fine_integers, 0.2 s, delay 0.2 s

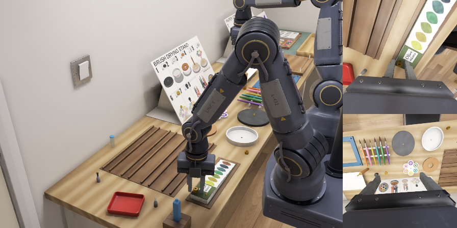R 441 -335 270, 0 0 -100, 0 100 0, 110. L 339 269 39, 1 -2 -100, -93 -37 0, 26. Camera -48 1055 790, 45 -75 -48, -86 -51 -2
44090,-33506,27029,-2,-31394,13,11000,33875,26947,3874,25866,-17613,248,2603

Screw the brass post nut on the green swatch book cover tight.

44065,-33484,27039,0,-31396,-3,11000,33841,26979,3729,26385,-17129,5,2098
